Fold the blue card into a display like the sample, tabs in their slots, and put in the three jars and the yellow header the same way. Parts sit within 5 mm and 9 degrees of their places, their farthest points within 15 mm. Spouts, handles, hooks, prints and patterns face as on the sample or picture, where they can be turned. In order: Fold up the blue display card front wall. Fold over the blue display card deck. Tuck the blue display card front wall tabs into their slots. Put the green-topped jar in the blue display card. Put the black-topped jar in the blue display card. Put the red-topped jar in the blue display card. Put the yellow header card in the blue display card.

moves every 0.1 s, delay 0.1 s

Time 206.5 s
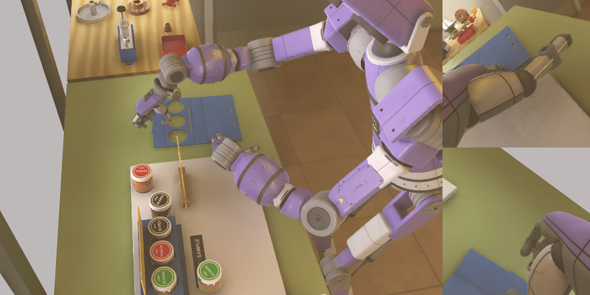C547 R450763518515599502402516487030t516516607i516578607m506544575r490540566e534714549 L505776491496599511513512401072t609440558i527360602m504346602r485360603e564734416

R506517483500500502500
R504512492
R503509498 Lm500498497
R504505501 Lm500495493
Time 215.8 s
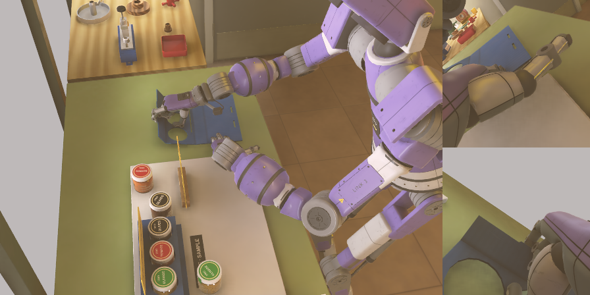C547 R457765524457590494411457488025t516522606i516581610m506544574r490540566e566730564 L505776491496599511513512402072t609440558i527360602m505346602r485360603e564735416

Ri504478488m501500497r500500497 Lm499497496
Rt502508498i505476485m501500497 Lm499500499
R504506499500500501500t501506499i505476485m500500497r500500497 Lm499503504
Rt501505499i501476485m500500497r500501497 L500516495m500504505
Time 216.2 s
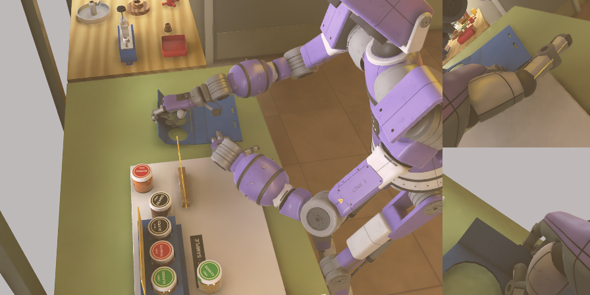C547 R456766525455589494412455489000t519544599i521571609m506543568r490540561e566731563 L505776491497599512512512401074t609440558i528360602m505342597r486360603e564735416

Rt501504499i494482490m500501498 Lm500503504
Rt501506497i497482490m500501499r500501497
Rt501507497i502481489m499502499r500501498
Rt502510495i504478487r500501498
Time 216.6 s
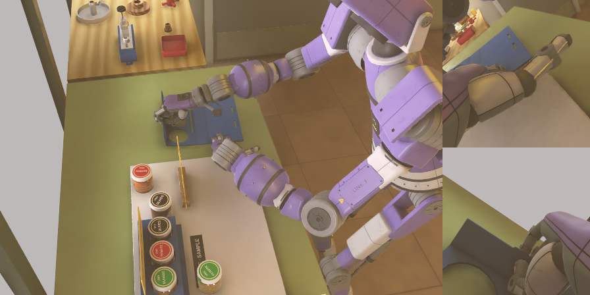C547 R456766525455589494412454489000t519548599i519562607m507544563r490541558e567731563 L505776491496599512512512401072t609440558i528360602m504346601r487360603e564735416

Rt502510495r500501499 Lm500501501
Ri505479485r500501499 Lm500501500
R501503499t502510495 Lm500500499
R502500500 Lm500501500
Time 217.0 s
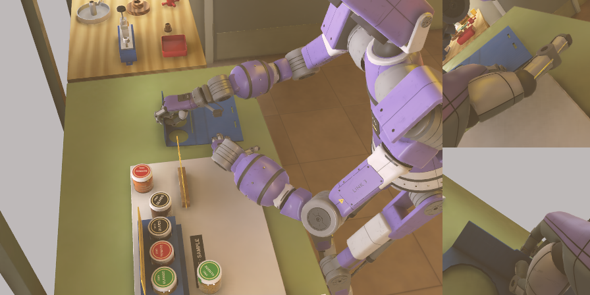C547 R456766525454589494412454489000t518548600i518561608m506545563r490543556e567731563 L505776491497599512512512401072t609440558i528360602m504347601r487360603e564735416

R502493500500499501500i505479484e502497506
R503485500500500502500e503495509 Lm500500501
R504478500499500504500e505496509
R507474501499499506500e510498509
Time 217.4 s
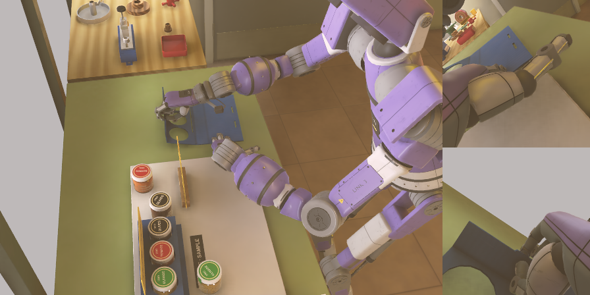C547 R457761525453588494413452489000t517547600i518561608m506545563r490543556e568730565 L505776491497599512512512401072t609440558i528360602m504346601r487360603e564735416

R510472502499499507500
R513472502499500507500
R516474502499500508500t501510495i505479484 Lm500501501
R519476503499500508500 Lm500502501
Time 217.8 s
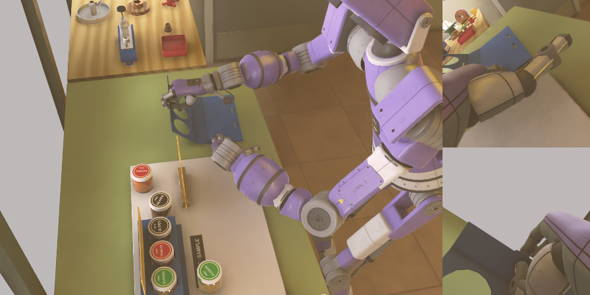C547 R463748525444583493418444490000t517547600i518560608m506545563r490543556e573730568 L505776491496599512513512402072t609440558i527360602m504346602r486360603e564735416

R522477504499499508500 Lm501502501
R525479504499499509500
R526483504499500509500 Lm502501501
R526487505499500507500 Lm502501502
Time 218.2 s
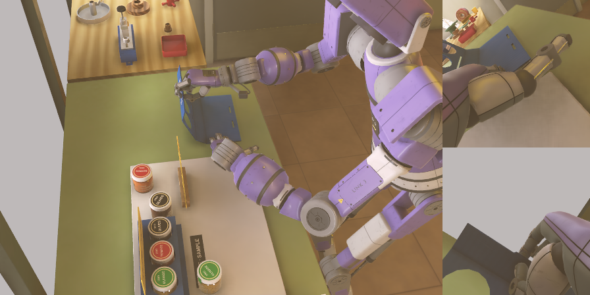C547 R473739526434575491426434491000t517545601i518559608m506545563r490543556e584730571 L505776491496599511513512402071t609440558i525360602m504347602r484360603e564735416

R524490505499500506500t501513493 Lm502504505
R518493504500499504500 Lm501505507
R510496502500499502500 Lm500506507
R504498501 Lm500504505
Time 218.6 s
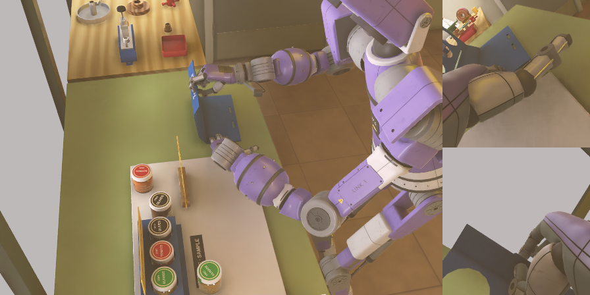C547 R482735528429570491431428491000t517545601i518559608m506545563r490543556e597732569 L505776491496599511514512402071t609440558i525360602m505347603r484360603e564735416

Lm499504504
R499499500500500500500 Lm499503502
Rt500513492 Lm498499498
Lm498499497
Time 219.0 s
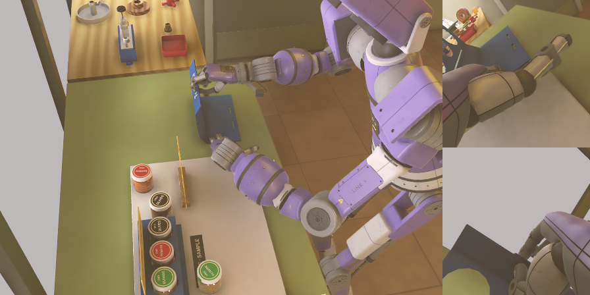C547 R482735528429569491431428491000t517545601i518559608m506545563r490543556e599732569 L505776491496599512513512402071t609440558i525361602m505347603r484360603e564735416

R501500501
R503500502 Lm500499499
R507499502500499501500 Lm501500500
R513499502 Lm501500501
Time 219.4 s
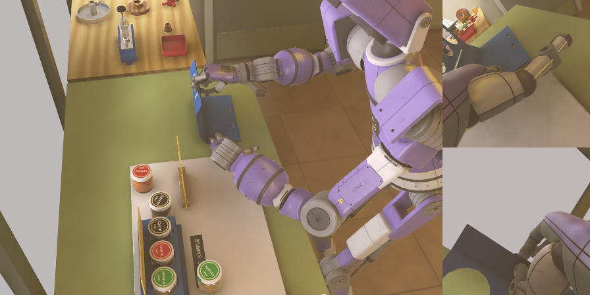C547 R483735528429569491431428491000t517545601i518559608m506545563r490543556e599732569 L505776491496599511513512402072t609440558i525361602m503346600r484360603e564735416

R518500503500500502500
R520501503 Lm501500501
R519502503500500501500
R513503502500499501500
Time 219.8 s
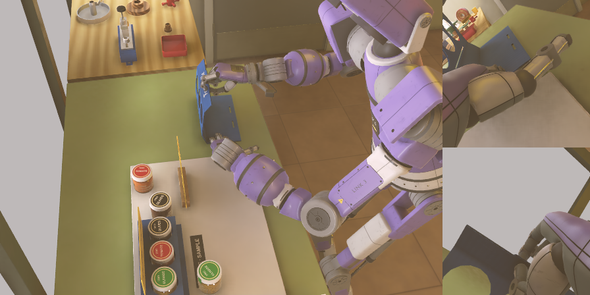C547 R491735529427567491433426492000t517545602i518559608m506545563r490543556e608731567 L505776491496599511513512402072t609440558i525361602m504346601r484360603e564735416

R508503502
Rt500514490
hold
hold
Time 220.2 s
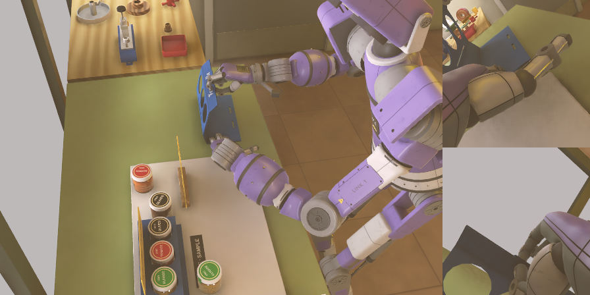C547 R494735529426566490434425491000t516545602i518559608m506545563r490543556e613731566 L505776491496599511513512402072t609440558i525361602m504346601r484360603e564735416

R496502500t499509494i503486490
R493502499500500499500t500502499i501496498
R489501499500500498500t500499500i500501500
R484499498500500497500t500498500i499502500e478497511
R478497497501500495500t500497500i499502500
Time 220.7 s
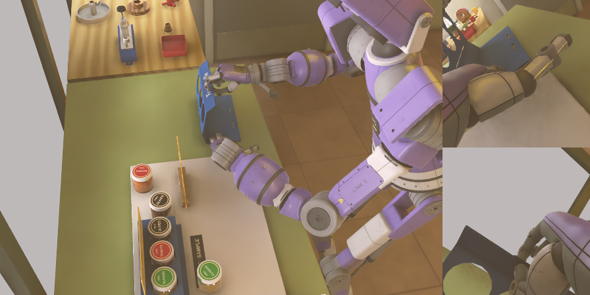C547 R492735529427567490433426491000t516544602i519559608m506545563r490543556e610731567 L505776491496599511514512402072t609440558i525361602m504346601r484360603e564735416

R473495496501500492500t500497500i499502499
R468491495501500488500t500491502i499506499m500499503r500499502
R465488495502500484500t500484503i499512498m500499506r500499505
R465487496503500482500t499480504i498518498r500499506
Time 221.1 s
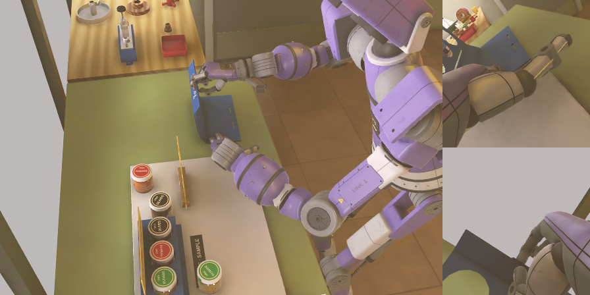C547 R481733527435575491425434491000t516540602i518564608m506545563r490543556e592727575 L505776491496599511514512402072t609440558i525361602m504346601r484360603e564735416

R466488497503500482500t499482503i498512500m500500506r500499506
R465489497503500482500i499505501m500500505r500499505
R462491496502500482500t500494501m500499505r500499504
R457493494502499484500i500499500
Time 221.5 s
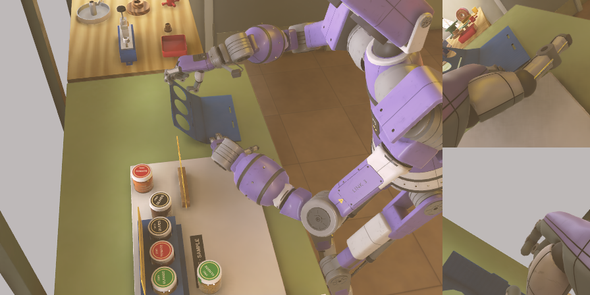C547 R468729526457590495411456489028t515518607i516580607m506544571r490541563e566717578 L505776491496599511513512402072t609440558i525361602m504346601r484360603e564735416

R454496493502499486500
R452497493501500488500
R455498493501500490500
R466499494501500493500
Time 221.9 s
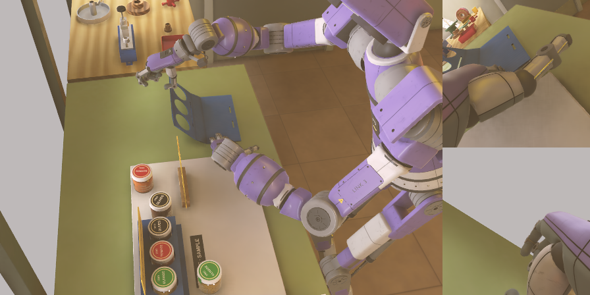C547 R450727524478598497403478487030t516516607i516579607m506543574r490540566e544711566 L505776491496599511513512402072t609440558i525361602m504346601r484360603e564735416

R477500496501500496500
R488501499
R495501500500500500500
hold
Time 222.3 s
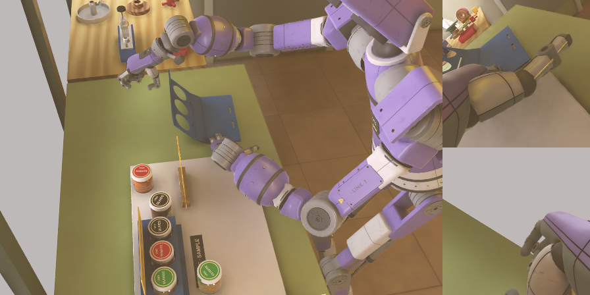C547 R440727522486599498402486487030t516516607i516579607m506543574r490540566e534707558 L505776491496599511513512402072t609440558i525361602m504346601r484360603e564735416

hold
hold
Rt501496504i500507503m500501505r500500501
Rt502483511i500523506m499513524r499502516
Rt501467510i503540503m498546540r497525542
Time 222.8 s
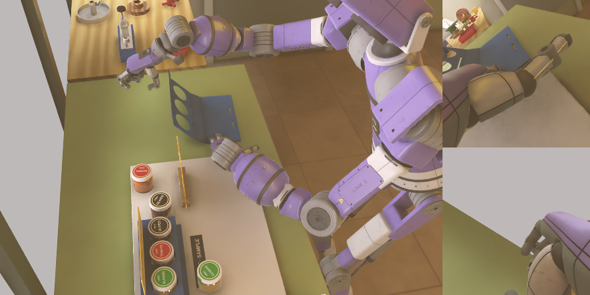C547 R440727522486599498402486487034t516514610i516583610m506544577r490540567e534707558 L505776491496599511513512402072t609440558i525361602m504346601r484360603e564735416

Rt499457498i505539497m498577529r497561546
Rt496464489m499574508r498587520
Rt497480488i503513495r500567497
Rt499493493
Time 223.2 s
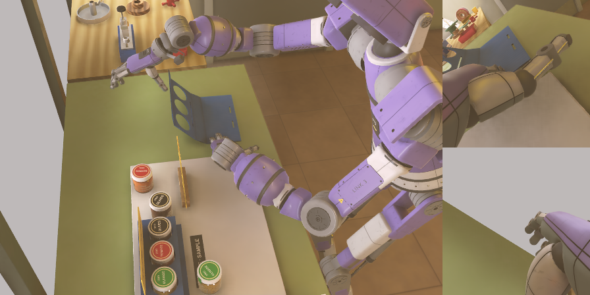C547 R440727522486599498402486487096t515467611i520625609m504622612r487612614e534707558 L505776491496599511513512402072t609440558i525361602m504346601r484360603e564735416

Rr501509494
Rt501502502i500497503m500498503r500498503
R499501498499500502500t501508507i500491507m500491507r500491508
R499501494499500505500t500512509i500487510m500488510r500488510
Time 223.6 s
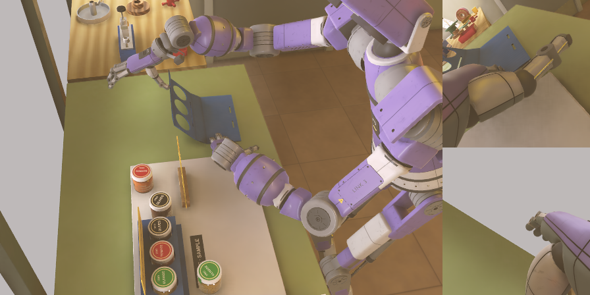C547 R440727522485599498402485487096t515465608i521628609m504629610r488628607e534707558 L505776491496599511513512402072t609440558i525361602m504346601r484360603e564735416

R500500489499501509500t500511508i500487509m500487509r500487509
R502500484498501513500t500508505i500488508m500488508r500489507
R502500481498500516500i500495504m500495504r500494503
R502500480498500517500t500503502i500496503m500496503r500497502
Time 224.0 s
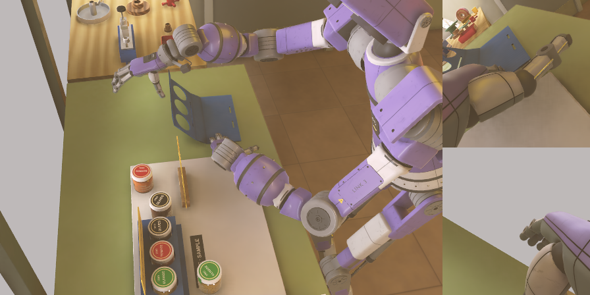C547 R440726516470595496405470488096t515478617i521613620m504613621r488613618e537712558 L505776491496599511513512402072t609440558i525361602m504346601r484360603e564735416

R503500480497500517500t500504502m500498501r500499501
R506501482497500517500t500504503i500496502m500497501
R510501489497500517500t500511502i500490503m500494501
R514500496497500517500t500499499i501500500m500499500
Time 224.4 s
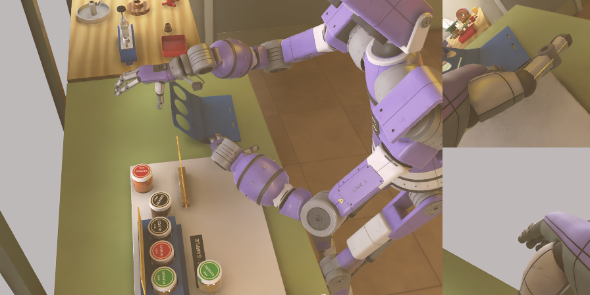C547 R442725509450586494415449489096t515482620i521610622m504611623r488611619e544720557 L505776491496599511513512402072t609440558i525361602m504346601r484360603e564735416

R517502501498500516500t500499500i500503499m500501500
R518504503499500513500i500505498e530517504
R516505503499500508500e524511505
R515506503499500504500t500501500
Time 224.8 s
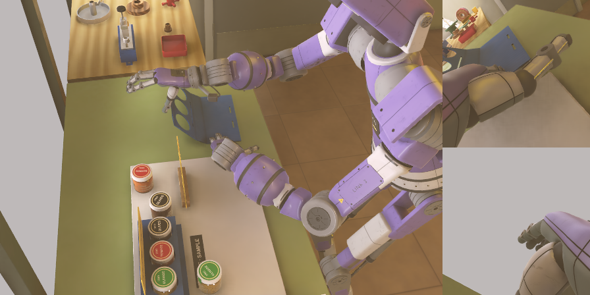C547 R449725508430571491430430491096t515483621i521609622m504610623r488611620e557729558 L505776491496599511514512402072t609440558i525361602m504346601r484360603e564735416

R516504503499500502500
R517501503500500503500
R516504503500500502500
R513508502500500501500t500496498
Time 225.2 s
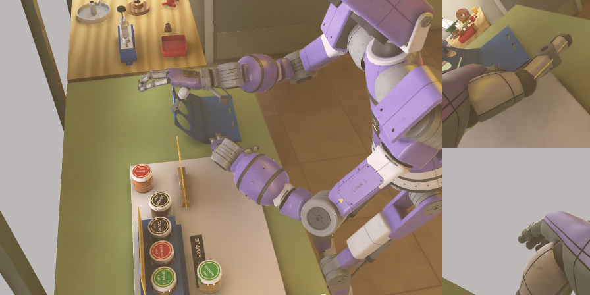C547 R456725509427568490433426491096t515487622i521610622m504610623r488611620e565732559 L505776491496599511513512402072t609440558i525361602m504346601r484360603e564734416

R508514502t500493498
R504518501t500491497
R501517501t500489497
R500512501t500488496
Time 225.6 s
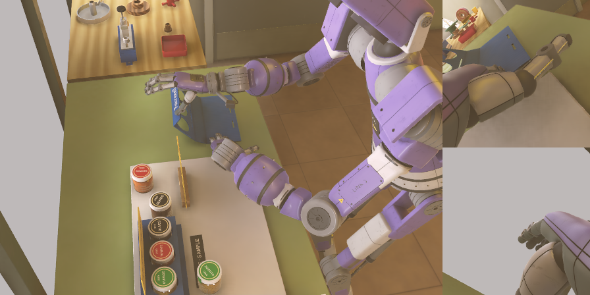C547 R460729510426566490434425491096t515491623i521610622m504610623r488611620e571735559 L505776491496599511514512402072t609440558i525361602m504346601r484360603e564734416

R498506500500500498500t501486495
R495500500500500497500t500486495
R487495499501500494500t501487495
R480494498501500491500t501489495
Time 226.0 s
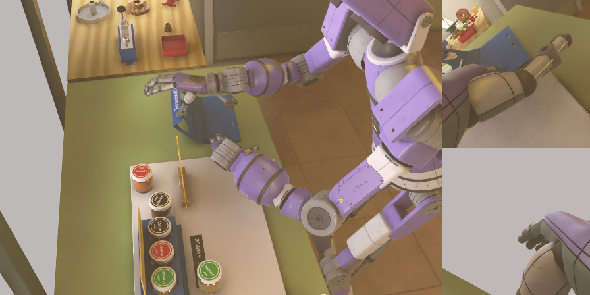C547 R459729509427568490432427491096t515484622i521610622m504610623r488611620e570735559 L505776491496599511514512402072t609440558i525361602m504346601r484360603e564734416

R476496497502500488500
R475498497502500485500t501495497
R478501498502500485500t500498499
R481503498502500486500t500504502
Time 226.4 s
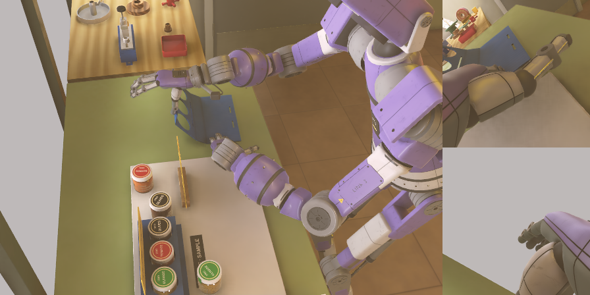C547 R450728508441580492420440490096t516476617i521610622m504610623r488611620e556727560 L505776491496599511514512402072t609440558i525361602m504346601r484360603e564734416

R486503499502500489500t499507503
R491501499501500493500t500507503
R495501500
Rt500502501
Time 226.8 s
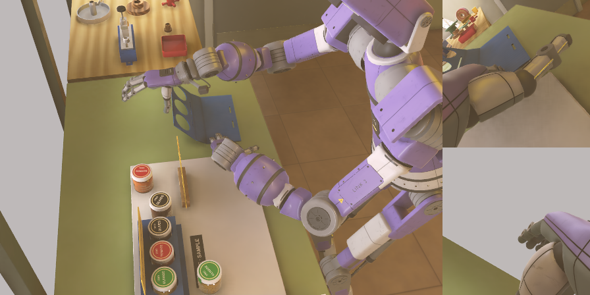C547 R446729508453588494413452489096t515482620i521610622m504610623r488611620e547722558 L505776491496599511513512402072t609440558i525361602m504346601r484360603e564734416

R499502500500500499500
hold
hold
R497505501500500498500
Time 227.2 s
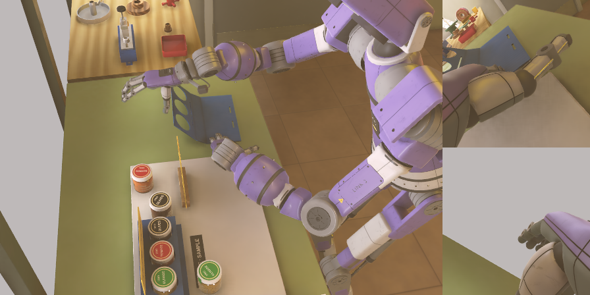C547 R446729508453588494412453489096t515483621i521610622m504610623r488611620e546722558 L505776491496599511514512402072t609440558i525361602m504346601r484360603e564734416

R496510501501500495500
R495518500501500490500
R494525499502500486500
R493529500502500484500
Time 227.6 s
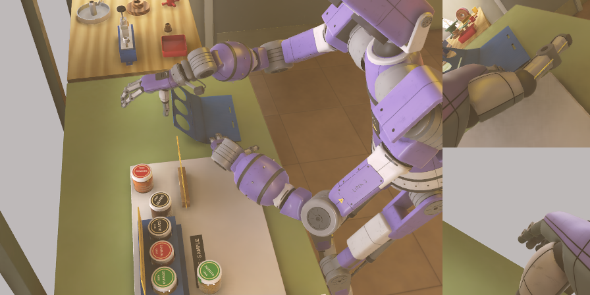C547 R445734508463593495408462488096t515483621i521610622m504610623r488611620e545721556 L505776491496599511514512402072t609440558i525361602m504346601r484360603e564734416

R494530500502500483500
R502525500502500486500e490494495
R511517502502500489500
R520503504502500491500
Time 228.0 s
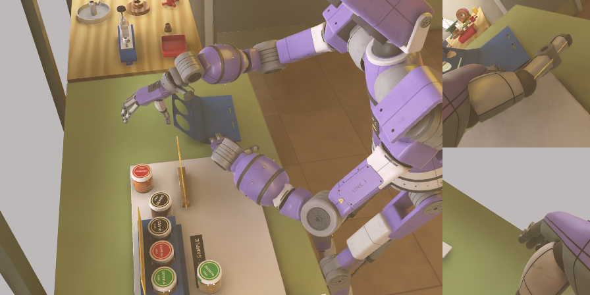C547 R446746508484599498402484487096t515483621i521610622m504610623r488611620e539718552 L505776491496599511513512402072t609440558i525360602m504346601r484360603e564735416

R526492505501500491500
R528490505501500491500
R526493504501500492500
R519496503501500494500
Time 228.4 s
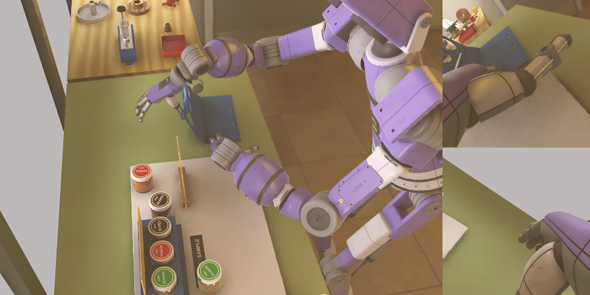C547 R458743509496600500401496487096t515484621i521610622m504610623r488611620e541717557 L505776491496599511513512402072t609440558i525361602m504346601r484360603e564735416

R513498503501500495500t500499499
hold
Rt499498499
R499501500t499497499
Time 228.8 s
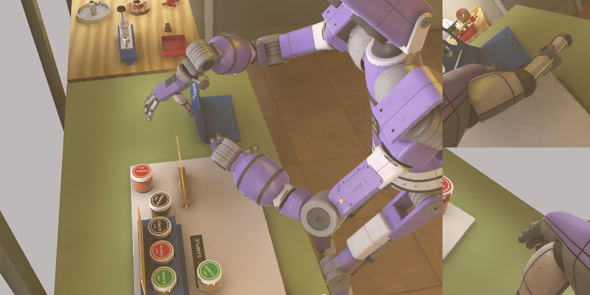C547 R463742510501600501401502487096t516485621i521610622m504610623r488611620e542717559 L505776491496599511513512402072t609440558i525361602m504346601r484360603e564735416

Rt499497499
R500501500t499500500i500497501m500497501r500496502
R503501501t500506503i500492503m500492502r500491502
R508500502500500498500t500509503i500489503m500488502r500488502
R516498503500500496500t500509502r500494501
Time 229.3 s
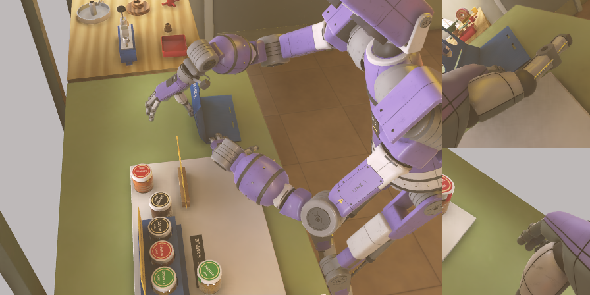C547 R465742510502600501401502487096t515489623i521604624m504605625r488605621e542717559 L505776491496599511513512402072t609440558i525360602m504346601r484360603e564735416

R523497504500500495500i500495501r500495500
R528500505501500494500t500505502i500493501m500495500
R530503505501500493500t500498500i500499500m500499500
R530507505501500492500t500496499
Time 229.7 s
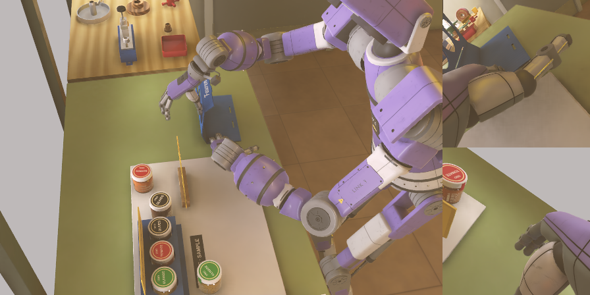C547 R475741512509600501401509488080t515500626i521595626m504596625r488598622e545717563 L505776491496599511513512402072t609440558i525361602m504346601r484360603e564735416

R529511504501500492500
R527514504501500492500t500493498
R523515504501500493500t500493498
R517512503501500495500t500493498
